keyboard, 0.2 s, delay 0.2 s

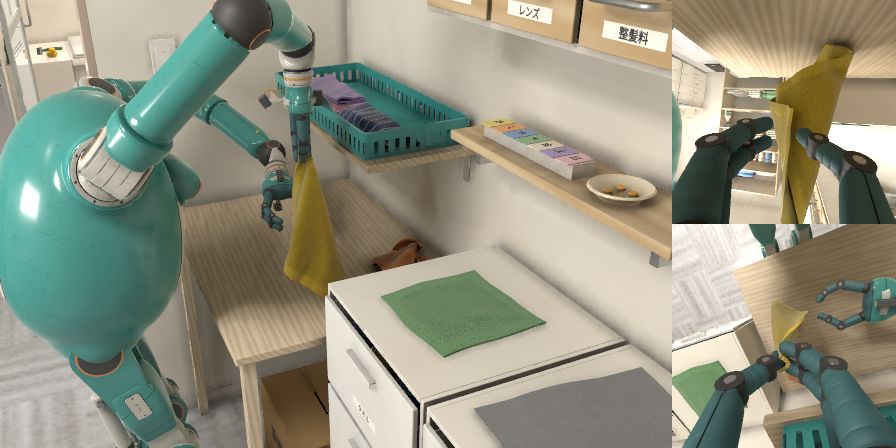R -83 507 1389, 1 100 -4, -13 4 99, 0, tips 0 -6 146, 12 3 147, -12 6 147. L -130 705 1478, 21 39 -90, 97 2 24, 25, tips 0 22 145, 12 -20 146, -12 -20 146. Base. Camera 868, -1 43 90, 100 3 0

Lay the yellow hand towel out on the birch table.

L> d3 f7 s15 thumb 0 11 4 index 0 -8 3 middle 0 -8 3
